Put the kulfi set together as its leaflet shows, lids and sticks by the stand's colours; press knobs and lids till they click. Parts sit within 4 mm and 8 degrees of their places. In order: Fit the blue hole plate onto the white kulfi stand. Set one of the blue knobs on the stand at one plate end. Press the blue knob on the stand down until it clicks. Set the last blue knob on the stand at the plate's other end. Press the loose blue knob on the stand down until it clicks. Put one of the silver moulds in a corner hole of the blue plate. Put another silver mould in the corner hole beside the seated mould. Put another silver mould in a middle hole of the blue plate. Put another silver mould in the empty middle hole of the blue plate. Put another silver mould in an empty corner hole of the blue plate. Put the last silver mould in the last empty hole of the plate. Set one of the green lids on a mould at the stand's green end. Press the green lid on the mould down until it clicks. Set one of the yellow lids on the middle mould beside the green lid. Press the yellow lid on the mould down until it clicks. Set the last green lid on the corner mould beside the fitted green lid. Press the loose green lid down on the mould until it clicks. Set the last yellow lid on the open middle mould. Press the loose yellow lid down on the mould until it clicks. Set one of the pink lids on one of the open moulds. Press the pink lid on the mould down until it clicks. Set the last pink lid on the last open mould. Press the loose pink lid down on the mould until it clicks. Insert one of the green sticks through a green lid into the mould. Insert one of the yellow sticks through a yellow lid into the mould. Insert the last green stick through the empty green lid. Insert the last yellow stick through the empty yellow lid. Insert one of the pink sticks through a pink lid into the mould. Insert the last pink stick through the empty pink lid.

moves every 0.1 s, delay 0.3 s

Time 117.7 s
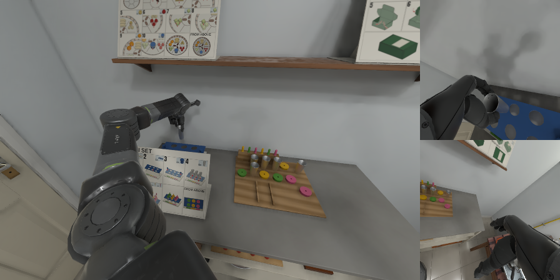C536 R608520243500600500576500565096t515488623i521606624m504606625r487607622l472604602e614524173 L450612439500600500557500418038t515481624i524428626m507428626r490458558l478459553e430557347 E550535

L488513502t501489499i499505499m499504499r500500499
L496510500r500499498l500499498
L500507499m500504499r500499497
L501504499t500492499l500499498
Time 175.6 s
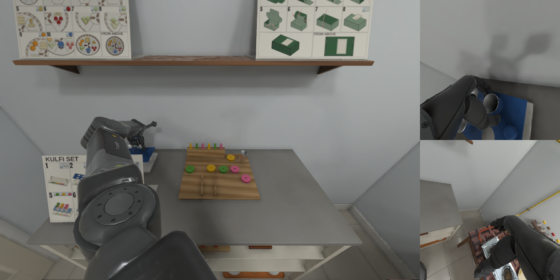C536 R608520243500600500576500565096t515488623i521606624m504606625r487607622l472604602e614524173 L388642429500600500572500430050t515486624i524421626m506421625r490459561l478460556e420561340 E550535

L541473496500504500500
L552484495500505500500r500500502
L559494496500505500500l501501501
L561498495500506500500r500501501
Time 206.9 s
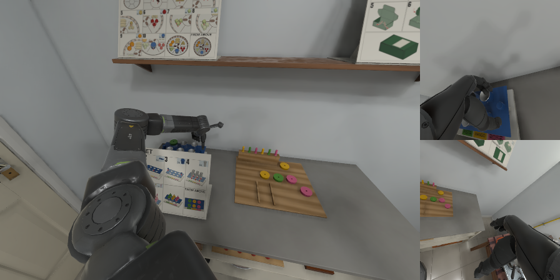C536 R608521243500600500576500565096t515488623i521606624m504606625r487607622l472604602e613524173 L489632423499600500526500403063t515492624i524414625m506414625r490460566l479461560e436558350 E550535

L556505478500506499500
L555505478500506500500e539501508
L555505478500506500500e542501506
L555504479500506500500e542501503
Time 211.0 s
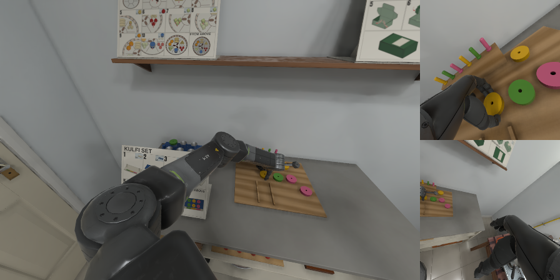C536 R607520243499600500576500565096t515488623i521606624m504606625r487607622l472604602e613523173 L579661391500600500491500400049t515487625i524422625m506422625r490460566l479461560e509577344 E550535

L498492500t502481497i499511499m500509498r500500497l501499497
L496481501t502485498i499508499m500507499r500500497e496486507
L487472505500499500500t501488498i499507499m500505499r500500497l500500498
L472471511t501491499i499505499m500504499r500500497l500500498
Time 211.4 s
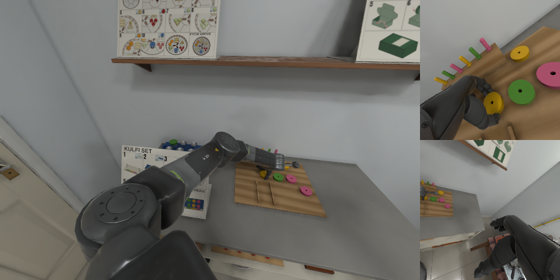C536 R607520243499600500576500565096t515488623i521606624m504606625r487607622l472604602e613523173 L579661391500600500491500400046t515484624i524422625m506423625r490460563l479461557e509577344 E550535

L458476516500498500500t500493499l500500498
L451482519499498500500m500503499r500499497l500499498
L448486520499498500500l500499498e456485516
L449487520500498500500t501490499m500504499e456485512
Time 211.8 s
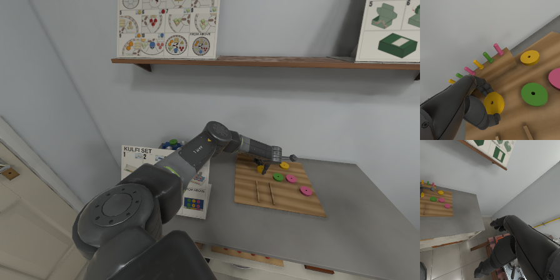C536 R607520243499600500576500565096t515488623i521606624m504606625r487607622l472604602e612523173 L572651394500600501493501400047t515485624i524422625m506423625r490460559l479460554e502570349 E550535

L448487520500498501500t501488499i499506500r499499499l500499499e455487509
L449488519500498501500m500505499e456491506
L449487520500498500500t501486498i499509499m500507499r499499499e457492504
L449488519500498500500t501487498r500498499e457492501
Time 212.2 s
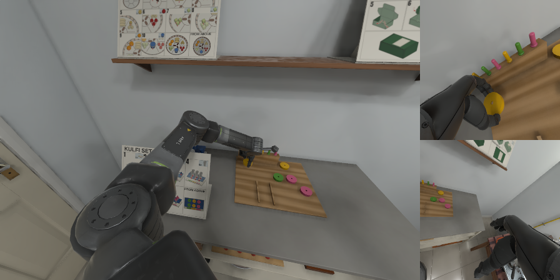C536 R607520243499600500576500565096t515488623i521606624m504606625r487607622l472604602e613523173 L551645402500600501496501400048t515485624i524422625m506423625r490459557l478459552e483563356 E550535

L448487520500498500500t501488498i500508499e458493499
L447487520499497500500i500507499m500505499e459494497
L449487520t501489499
L449488519500498500500i499506499
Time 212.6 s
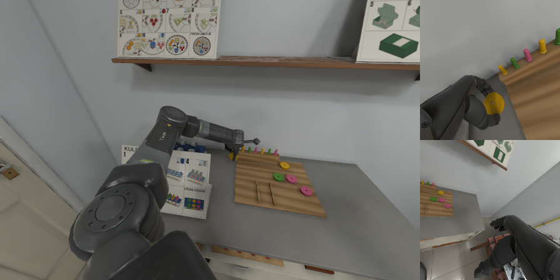C536 R607520243499600500576500565096t515488623i521606624m504606625r487607622l472604602e613523173 L531641410500600501498501400047t515485624i524423625m506423625r490457556l478458551e466559357 E550535

L449487519500498500500m500504499
L448486519500497501500t501489499
L448486520
L449487519501498500500
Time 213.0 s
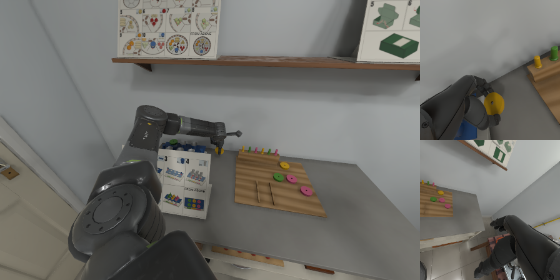C536 R607520243499600500576500565096t515488623i521606624m504606625r487607622l472604602e613523173 L510636418500600500501500400047t515486624i524423625m506424625r490457556l478458551e449558355 E550535

L449487519501498500500
L449487519500498500500
L450487519500498500500
L450487519500497500500
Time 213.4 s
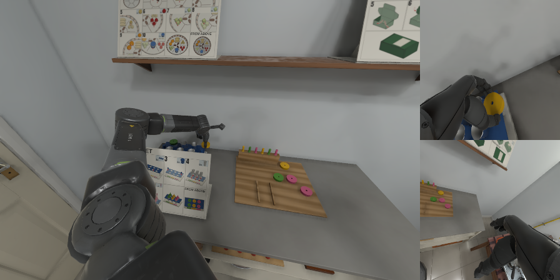C536 R607520243499600500576500565096t515488623i521606624m504606625r487607622l472604602e613523173 L489631426500600500505500400047t515486624i524423625m506423625r490457556l478458551e436558350 E550535

L452488518
L457490517501498500500
L466497513
L476503509
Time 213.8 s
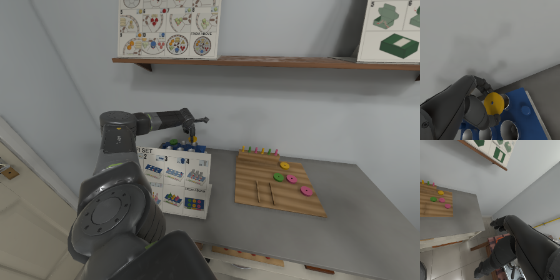C536 R608520243500600500576500565096t515488623i521606624m504606625r487607622l472604602e613523173 L468626434500600500508500400047t515486624i524423625m506423625r490457556l478458551e428558346 E550535

L487507504500499500500
L495508501
L500507499
L501504499
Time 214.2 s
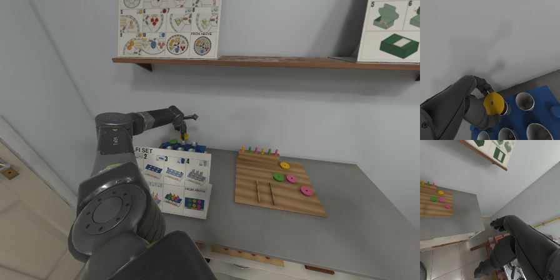C536 R608520243500600500576500565096t515488623i521606624m504606625r487607622l472604602e614523173 L456626439500600500509500400047t515486624i524423625m506423625r490457556l478458551e425559345 E550535

L501502499
L501501499
hold
hold
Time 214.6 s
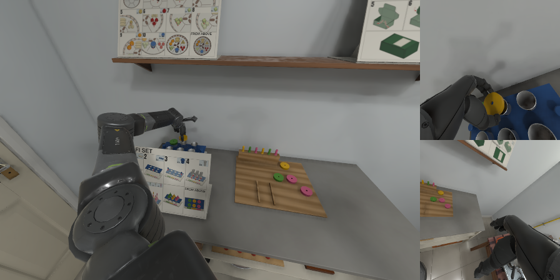C536 R608520243500600500576500565096t515488623i521606624m504606625r487607622l472604602e613523173 L455629439500600500510500400047t515486624i524423625m506423625r490457556l478458551e426559345 E550535

L500499499
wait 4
L502498499
L502498498
L502498498
hold
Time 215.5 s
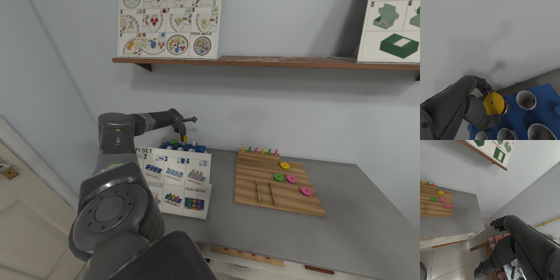C536 R608520243500600500576500565096t515488623i521606624m504606625r487607622l472604602e614523173 L455630439500600500510500400047t515486624i524423625m506423625r490457556l478458551e426559345 E550535

hold
L500501498503500501500
L500504497506500501500
L500507496508500501500
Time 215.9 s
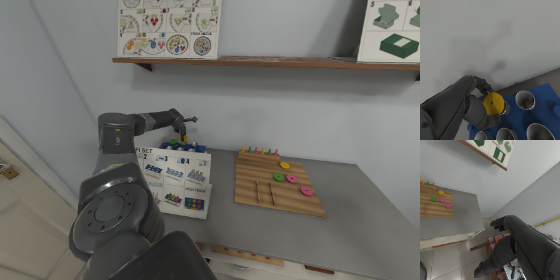C536 R608520243500600500576500565096t515488623i521606624m504606625r487607622l472604602e613523173 L455630439500600500510500400047t515486624i524423625m506423625r490457556l478458551e426559345 E550535

L500507496508500501500
L500507496508500501500
L501507496508500500500
L501506496507500500500
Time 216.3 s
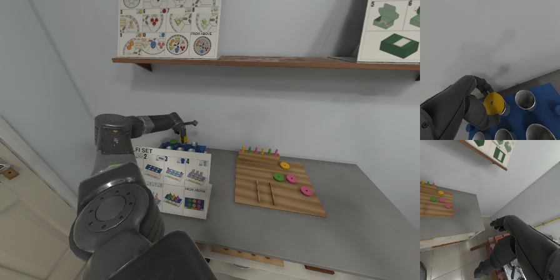C536 R608520243500600500576500565096t515488623i521606624m504606625r487607622l472604602e613523173 L455632439499600508510508401047t515486624i524423625m506423625r490457556l478458551e424560344 E550535

L500505496506500500500
L500504498
L500504499
L501502502
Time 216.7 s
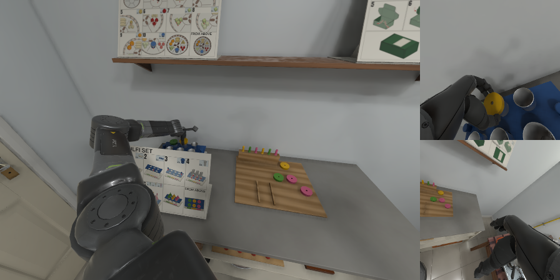C536 R608520243500600500576500565096t515488623i521606624m504606625r487607622l472604602e614523173 L455635438498598518510519402047t515486624i524423625m506423625r490457556l478458551e422560342 E550535

L500501504
L500500505495500500500
L500501504489500500500
L501500504486500499500
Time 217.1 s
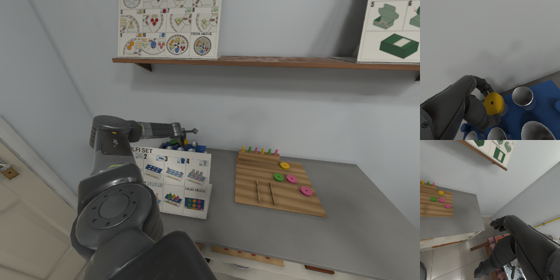C536 R608520243500600500576500565096t515488623i521606624m504606625r487607622l472604602e614523173 L455637438498598520510521403047t515486624i524423625m506423625r490457556l478458551e422560343 E550535

L501501503486500499500
L501502500491500499500
L502503496
hold
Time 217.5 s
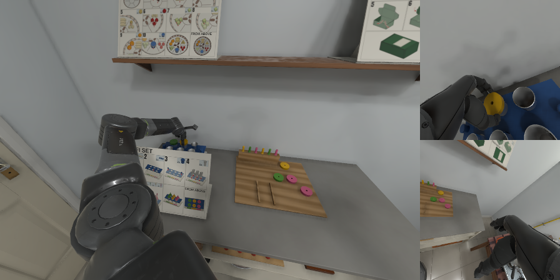C536 R608520243500600500576500565096t515488623i521606624m504606625r487607622l472604602e614523173 L455638440499600506510506401047t515486624i524423625m506423625r490457556l478458551e427561345 E550535

L500499497500500500500
hold
hold
hold
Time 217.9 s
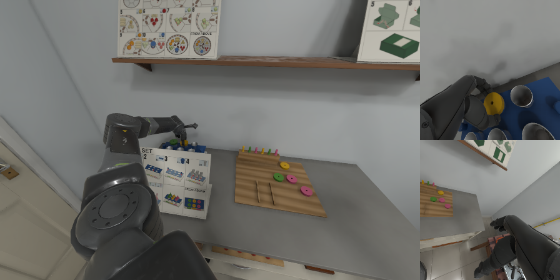C536 R608520243500600500576500565096t515488623i521606624m504606625r487607622l472604602e613523173 L455639439500600500510500400047t515486624i524423625m506423625r490457556l478458551e429561347 E550535

Lt500494500i500503500m500502500
Lt501500500i500501500m500501500
Lt500501500i500499500m500499500
Lt500501500i500498500m500498500
Lt500502500i500497500m500497500
Lt500503500i500497500m500497500
Li500496500m500496500r500501502l500501501
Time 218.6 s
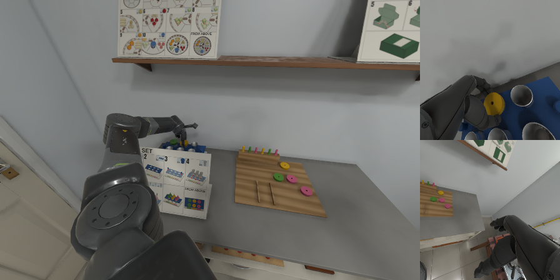C536 R608520243500600500576500565096t515488623i521606624m504606625r487607622l472604602e613523173 L455639439500600500510500400050t515488625i524422625m506423625r490457556l478458551e429561347 E550535

Lt500501500r500502504
Lm500498500r500503505l501502505
Lr500501506l501501503
L500495499
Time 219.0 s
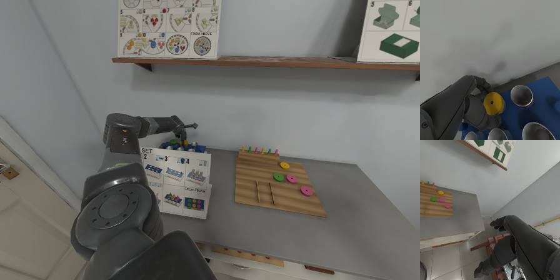C536 R608520243500600500576500565096t515488623i521606624m504606625r487607622l472604602e613523173 L455639439500600500510500400057t515490625i524417625m506418625r490458557l478459552e429561347 E550535

L500490499r500500504l500500502
L501488499r500500502
L502490497r500500502
L503494497l500500502
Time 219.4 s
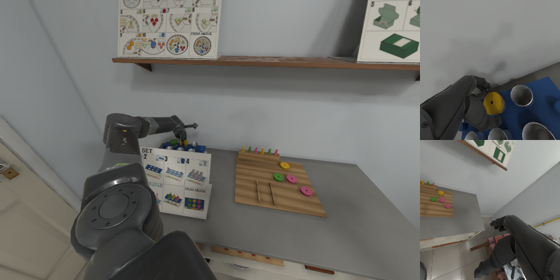C536 R608520243500600500576500565096t515488623i521606624m504606625r487607622l472604602e613523173 L455638439500600500510500400058t515490625i524417625m506417625r490459563l479460555e428561346 E550535

L502497498
L501498499
Lt500497500i500503500m500503500l501500501
Lt500492500i500508500m500509500
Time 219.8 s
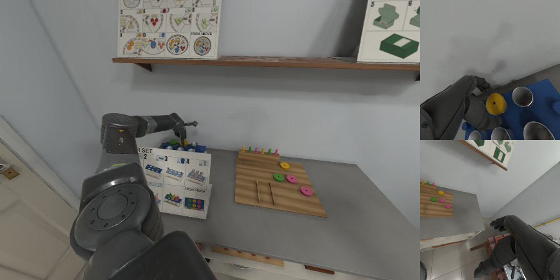C536 R608520243500600500576500565096t515488623i521606624m504606625r487607622l472604602e614523173 L455636438500600500510500400058t515490625i524417625m506417625r490459566l478461557e427560346 E550535

Lt500488500i500512500m500512500
Lt500489500i500512500m500512500
Lt500489500i500511500
Lt500492500i500506500m500506500
Lt500496500i500504500
